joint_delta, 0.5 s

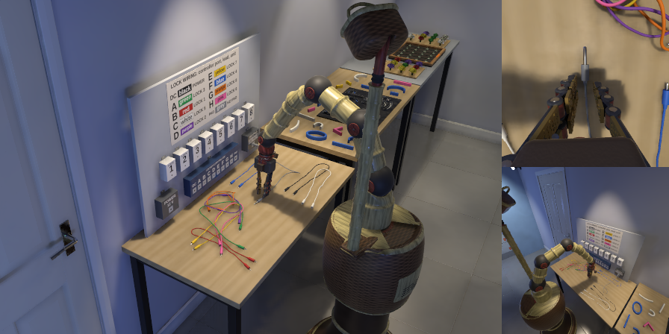R joints -3 26 35 86 11 35 -109, 601 60 45, -3 10 -99, 97 23 -1, 25. Torso joints 239. Base. Camera -832 1452 1453, 62 -57 -54, -67 -74 1

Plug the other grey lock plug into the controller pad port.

R500519512492505473492500
